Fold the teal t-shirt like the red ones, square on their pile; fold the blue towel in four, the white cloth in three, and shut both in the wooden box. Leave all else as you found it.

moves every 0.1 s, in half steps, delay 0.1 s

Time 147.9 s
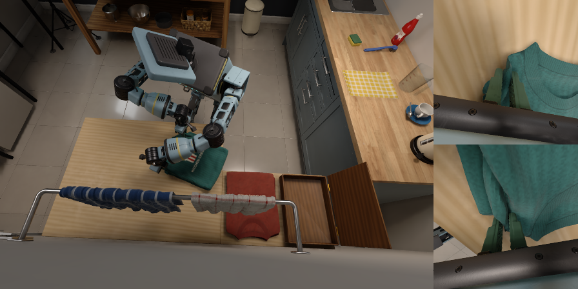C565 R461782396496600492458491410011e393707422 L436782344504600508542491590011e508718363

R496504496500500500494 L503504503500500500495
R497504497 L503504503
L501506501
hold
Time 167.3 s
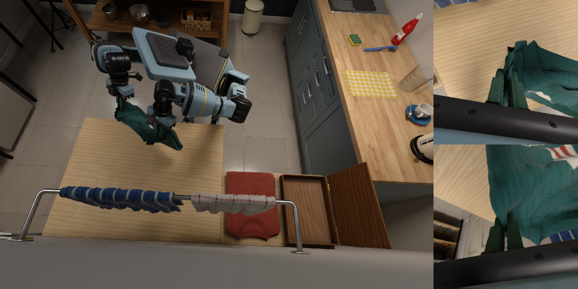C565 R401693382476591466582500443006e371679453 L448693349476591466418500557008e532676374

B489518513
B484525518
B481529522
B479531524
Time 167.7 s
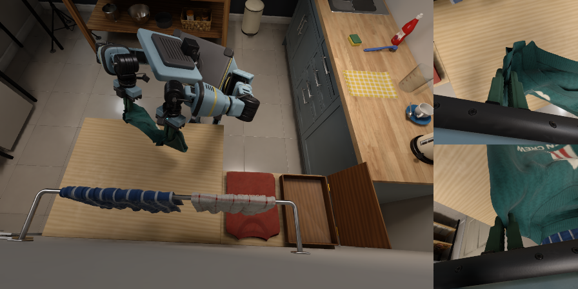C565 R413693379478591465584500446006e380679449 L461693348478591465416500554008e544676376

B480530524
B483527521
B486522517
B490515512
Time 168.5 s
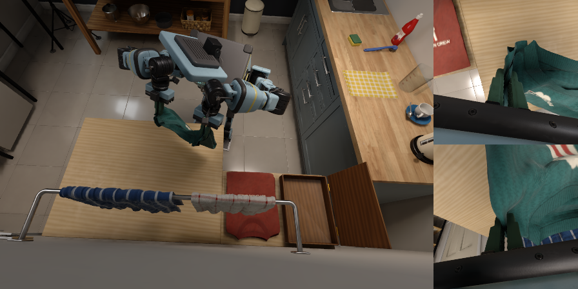C565 R444693376481591463589500454006e405678442 L495693349481591463411500546008e575676384

B497523516
B496529519
B496533521
B495534522
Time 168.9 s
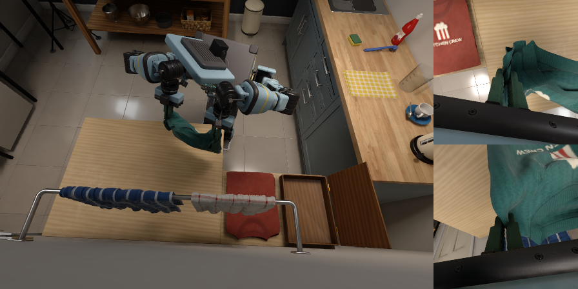C565 R458693371482591462591500458006e415679435 L509693346482591462409500542008e588676385

B495532522
B496530520
B497526517
B498521514
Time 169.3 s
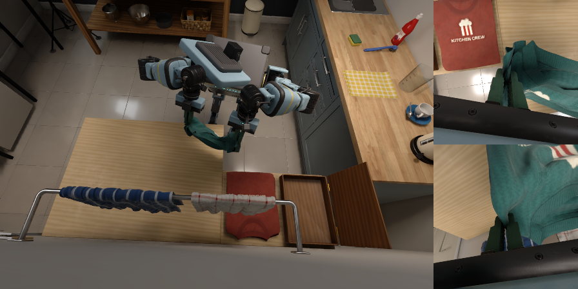C565 R480693365485591461593500463006e433679426 L533693344485591461407500536008e608676387

B498514510
B499506505
B501504503
B505508506
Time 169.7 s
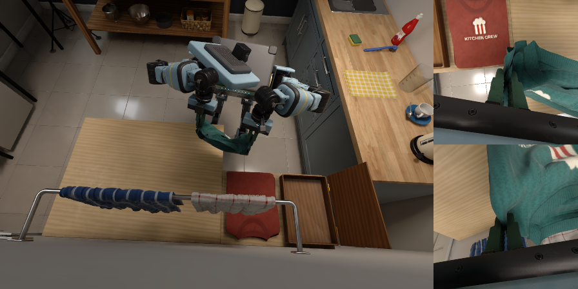C565 R490693362486591461594500466006e442679422 L544693342486591461406500533008e618676389

B509516511
B512523517
B514529521
B516533524
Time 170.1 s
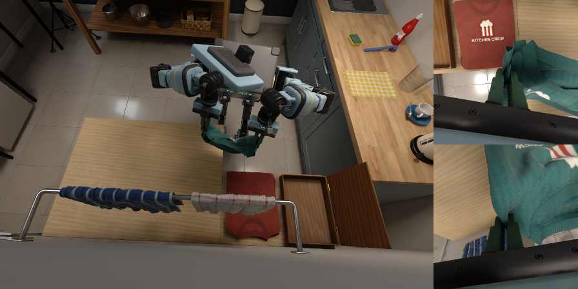C565 R496693358487591460595500469006e449679415 L550693339487591460405500531008e626676387

B516533524
B516533524
L499500501 B515531522
B513527520
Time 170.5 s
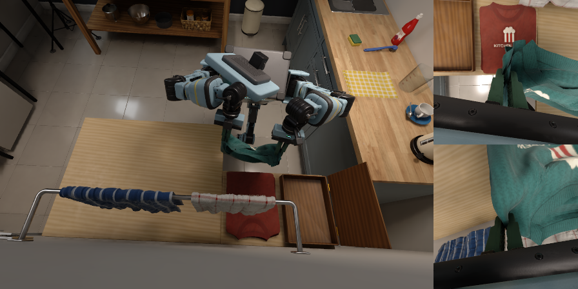C565 R518693345490591460597500475006e467679399 L574693331490591460403500524008e646676383

B511521516
B508514511
B503507505
hold
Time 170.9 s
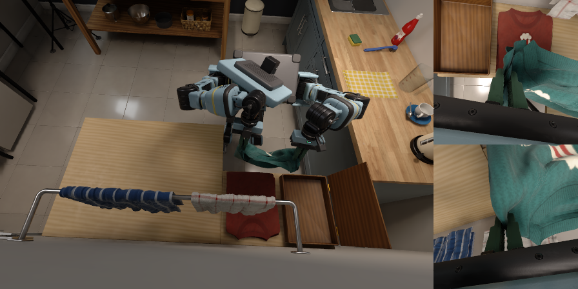C565 R536693336492591459598500481006e480679388 L592693325492591459402500519008e659676381

hold
hold
hold
hold
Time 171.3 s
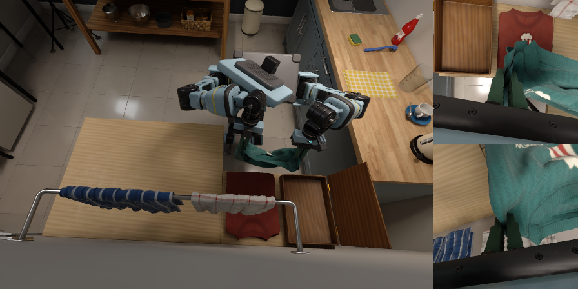C565 R537693336492591459598500481006e480679388 L593693325492591459402500519008e660676382

hold
hold
hold
hold
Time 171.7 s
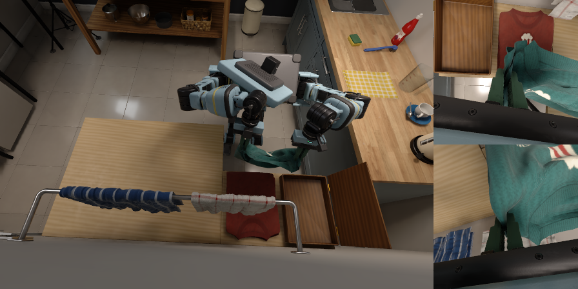C565 R537693336492591459598500481006e480679388 L593693325492591459402500519008e660676382

hold
hold
hold
hold
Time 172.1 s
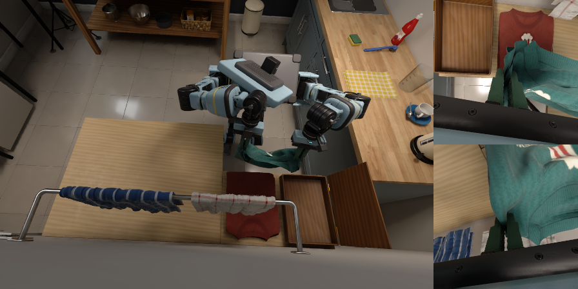C565 R537693336492591459598500481006e480679388 L593693325492591459402500519008e660676382

hold
hold
hold
hold
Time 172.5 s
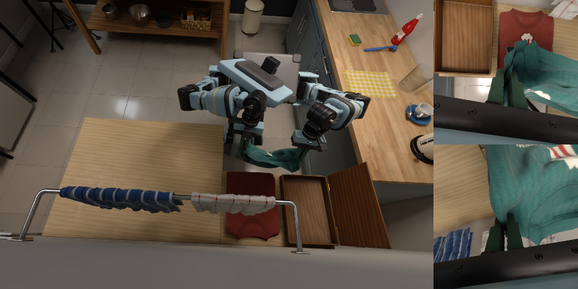C565 R537693336492591459598500481006e480679388 L593693325492591459402500519008e660676382

hold
R494510505500496500500 L496508514500496500500
R490520509500492500500 L494516527500494500500e509508498
R485524511500490500500 L493518534500492500500e509516492
R485526511503488500500 L493520534503490500500
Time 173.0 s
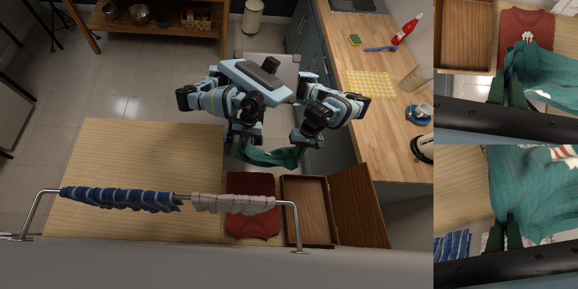C565 R536696337494591459599500485006e478680388 L593696329493591459401500516008e661676382

R487526506503488500500 L494520529503490500500
R487526504500488500500 L494522527501490499500
R487524498499490501500 L493524519500488500500
R489520491497494500500 L492522510500488500500
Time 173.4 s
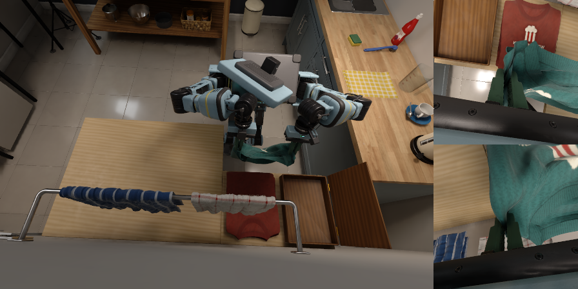C565 R533702338497591459600500493006e472684389 L591700335497591459400500508008e662678381

R495518477494496500500 L495520494499492501500
R497516464494498500500 L495518480494498500500
R499512455493500501500 L499516463492500500500
R500512449493500501500e508508490 L498514450492500500500
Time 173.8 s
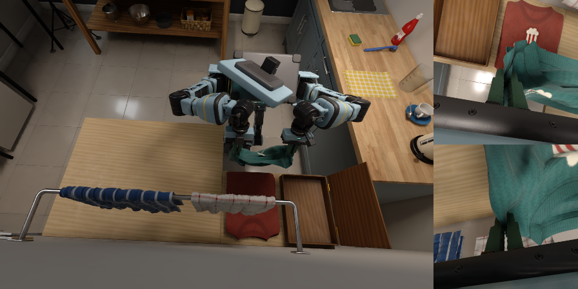C565 R532706333498590455600500496006e470688388 L590705333498590456400500504008e662679380

R500514446492500500500e508508490 L500516443493500501500
R500516446492500500500e508508490 L500516441492500500500
R501518453492500500500 L500518446490498501500
R501518459490500501500 L498520453490498501500
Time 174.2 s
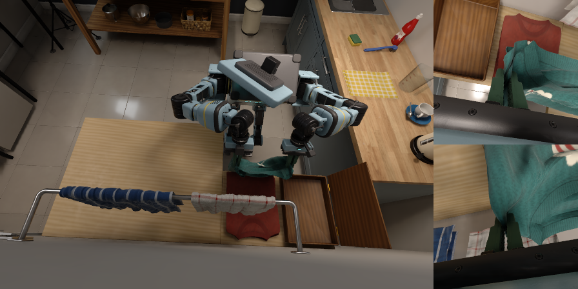C565 R532709321498587450600500496006e472690385 L590708320498587451400500504008e660682377

R498520462490500501500 L498522459492500500500
R497522464493500501500 L499522460492500500500
R497524464493498501500 L499526463493500501500
R499524466493498501500 L500526465493500501500e500512494
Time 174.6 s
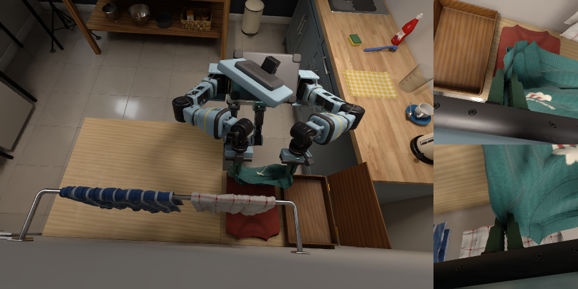C565 R531714313497584445600500495006e473693383 L589713311498584446400500504008e658686374

R497524470494500500500 L500524467492500500500
R500522473493500498500 L500522470492498500500
R500520476492500500500 L498524474493498501500
R498522477 L500524476
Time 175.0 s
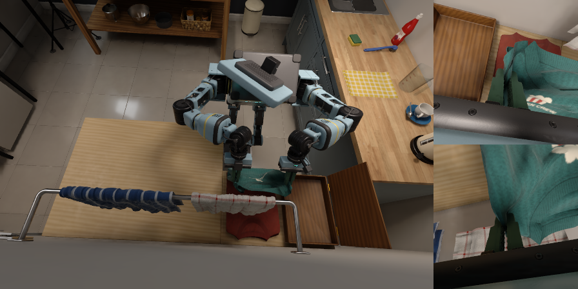C565 R531719307498581441600500496006e473696382 L589718304498581441400500504008e658689373

R498518480496500501500 L500520479496500501500
R499516484496500501500 L499516482494500500500
R500510492 L500510492
hold
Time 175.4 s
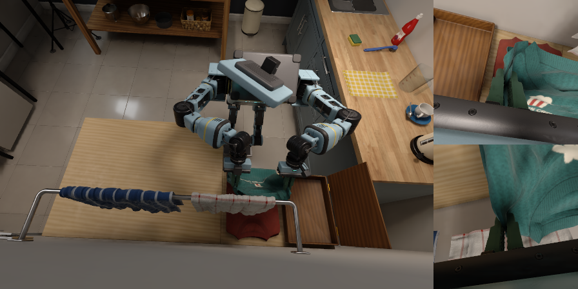C565 R531723303497579439600500495006e473699380 L589723300498579439400500504008e658692371

L500498500
hold
L500500500
hold
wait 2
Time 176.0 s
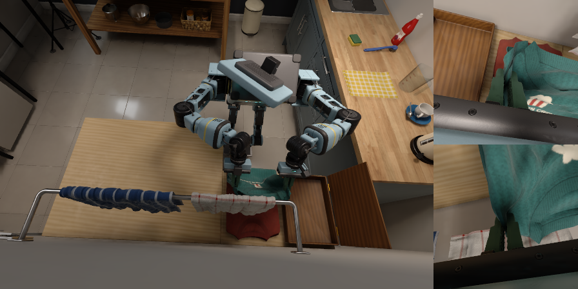C565 R531723303497579439600500496006e473699380 L589723300497579438400500504008e658692371

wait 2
R500506494499500499500 L500506494
R499512487497500500500 L501512489497500500500
R498518483 L499518484
R498520483497498500500 L498520483497500500500
R499522482496498498500 L498522480497498500500
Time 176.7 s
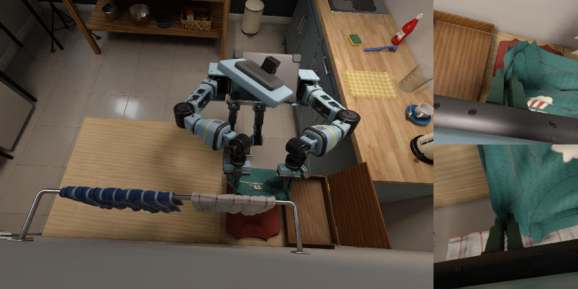C565 R531725300497578438600500495006e473701380 L589725298497578438400500505008e657693371

R498524480496500501500 L500524479496498501500
R500524479496500501500e504508496 L500526479496500501500e495508494
R501528477496500501500e504506496 L501528477496500501500
R500528476494500500500e505514493 L498526477496500501500
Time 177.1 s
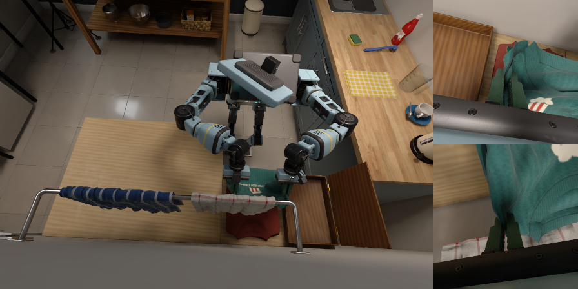C565 R531730296497576436600500496006e474703379 L589730294497576436400500504008e656696369

R498530474 L498530474494500500500
R497530473496500498500 L497530473
R498530474494500500500 L498532474497500500500
R498530474494500500500 L500532473494498500500
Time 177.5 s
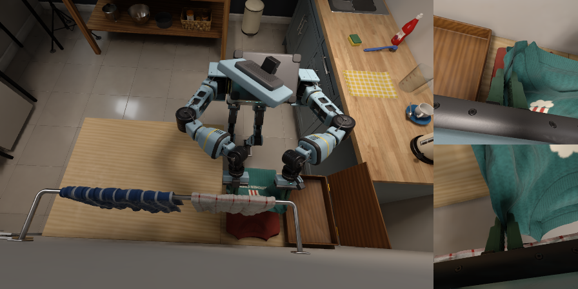C565 R530736291497574433600500496006e475707377 L588736288497574433400500504008e655700367

R499532472494498500500 L500532473
R499534472 L499534472496500501500
R499534472497500500500 L499534472496500501500
R500534473497500500500 L500534473
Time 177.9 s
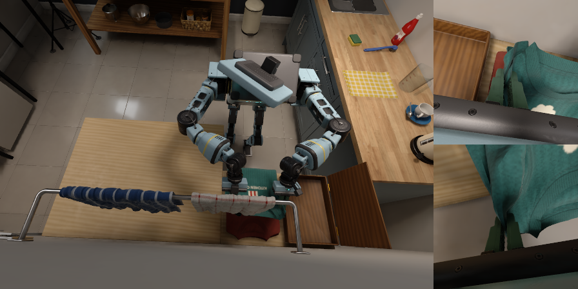C565 R530743285498572431600500496006e476711376 L588742283497573431400500504008e653705366

R498532474497500500500 L500532476497500500500
R498532474497500500500 L498534474497500500500
R501532475497500500500 L500534473e485518495
R500532476 L500532476497500500500e483514494
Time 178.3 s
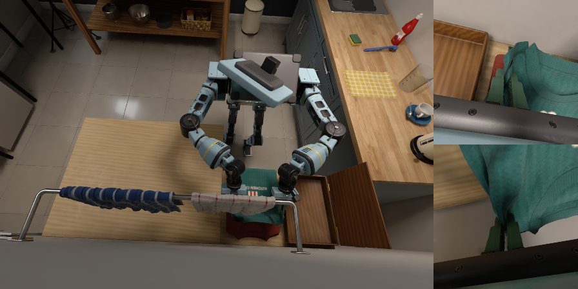C565 R530751279498571429600499496006e479716374 L588751276497571430400500504008e650710364

R498530474497500500500 L500530476
R500528476 L500530476
R500528476499500501500 L500528476497498500500
R498524477 L498526477
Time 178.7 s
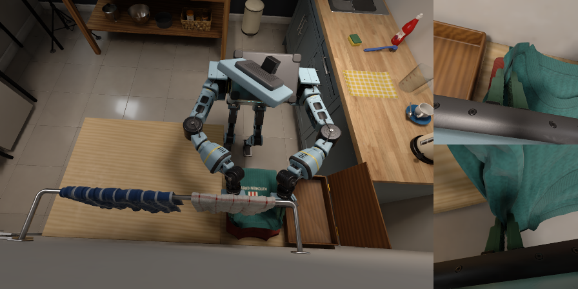C565 R530757273498570428600499496006e482720372 L588757271497570429400500505008e646714363

R500524479 L500522479
R498520480 L501522480
R499520482 L499520482
R499518482 L499518482
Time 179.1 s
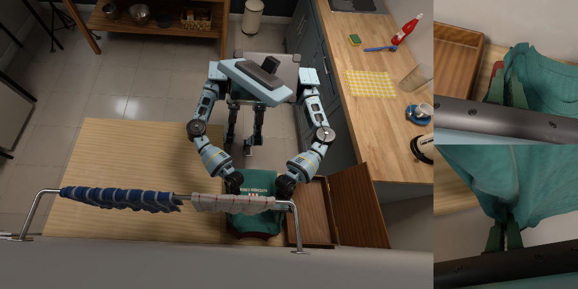C565 R529762269497570428600500496006e486723371 L587763266497569428400500504008e642718362

R499514484 L499514484
R500506492 L500508492
R500502497
hold
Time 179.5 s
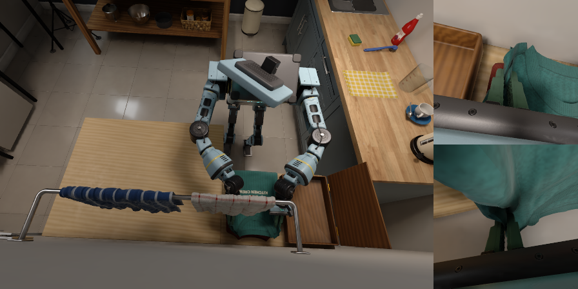C565 R529765266497570428600500496006e489725370 L587766263497569428400500504008e639720362

L500500500
hold
hold
hold
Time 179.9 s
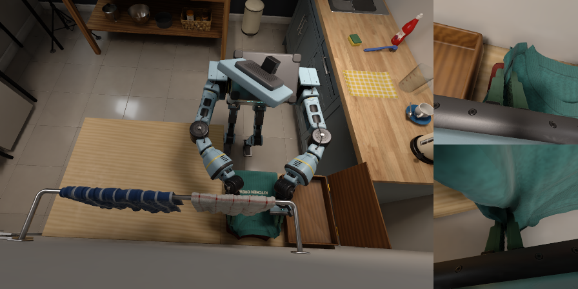C565 R529765266497570428600500496006e489725370 L587766263497569428400500504008e639720362

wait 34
R500508494 L499506493500500500500
R499516490 L501512489
R501518489 L499516487
R499514490 L499512490500500500500
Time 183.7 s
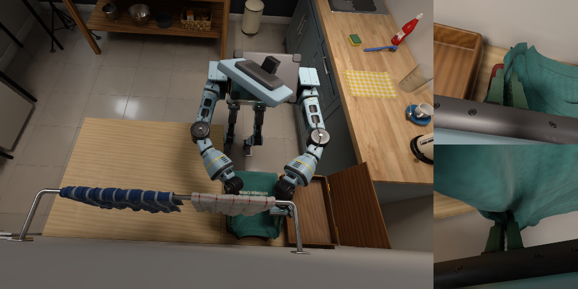C565 R529767264497570428600500496006e490726369 L588767262497570428400500504008e638722361

R500512492 L499508493
R497510494500500500514 L502508493500500500512
R494506497 L506506495
R487502498500500500518 L511504498500500500524
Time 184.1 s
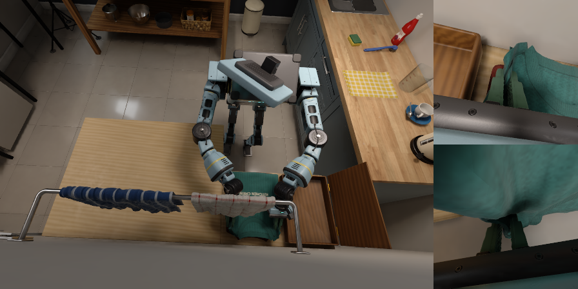C565 R529770263497570428600500496020e492727369 L588769260497570428400500504016e636723361

R484500501 L513500499
R486500502 L513500499
hold
hold
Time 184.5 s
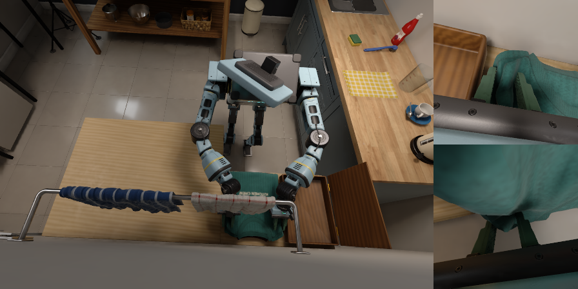C565 R526770263497570428600500496032e490727370 L590769260497570428400500504032e638723361

hold
hold
hold
hold
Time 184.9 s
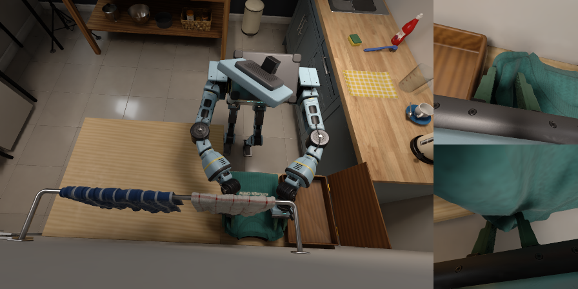C565 R526770263497570428600500496032e490727370 L590769260497570428400500504032e638723361

hold
hold
hold
hold
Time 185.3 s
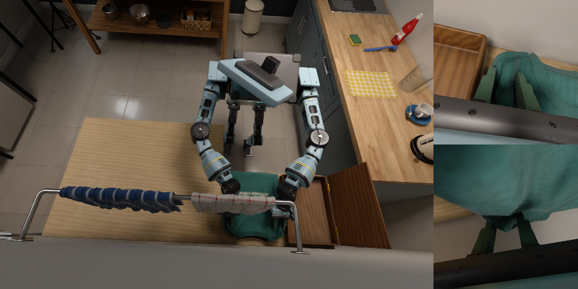C565 R526770263497570428600500496032e490727370 L590769260497570428400500504032e638723361

hold
hold
hold
hold
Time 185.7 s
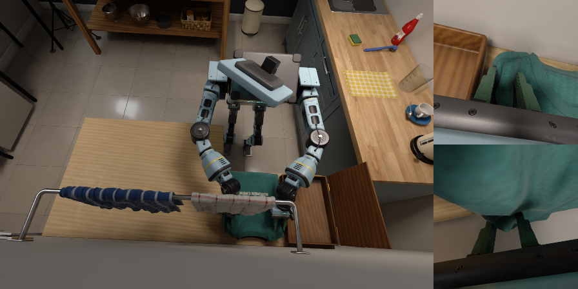C565 R526770263497570428600500496032e490727370 L590769260497570428400500504032e638723361

hold
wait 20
R496500498 L503498500
R492500500 L508494500
R490500501 L511492501
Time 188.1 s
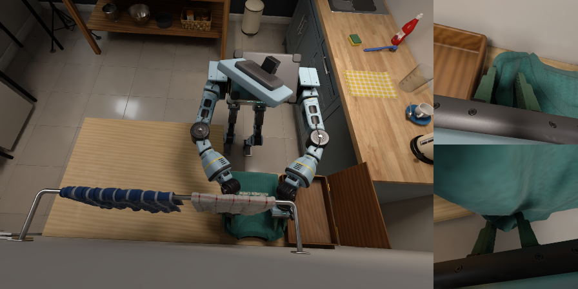C565 R526770263497570428600500496032e490727370 L590769260497570428400500504032e638723361

R490500501499500501500 L508492500
R489500499e491492502 L508492500
R487500501 L508492500e508490500
R489498502 L511492501e508486500
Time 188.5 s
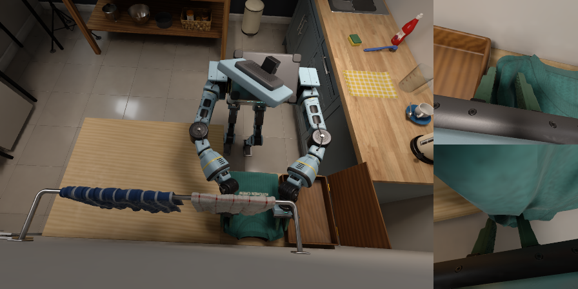C565 R524770263497569428600500496032e488727370 L592767260497570428400500505032e641723362

R490500501 L508492500
R490502501 L508492500
R490504501 L508494500
R489500502 L511494501
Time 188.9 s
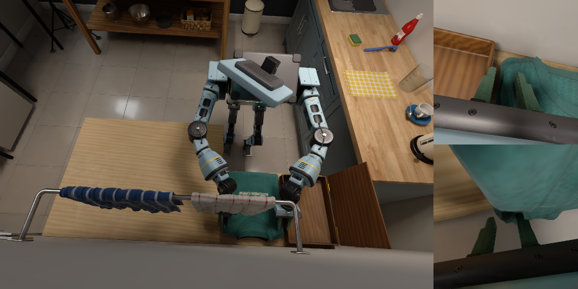C565 R521770263497569428600500496032e487726370 L594766261497570428400500504032e642720362

R489500502 L511496501
R489500502 L510496502
R491500502 L510496502
R491500502 L513496502
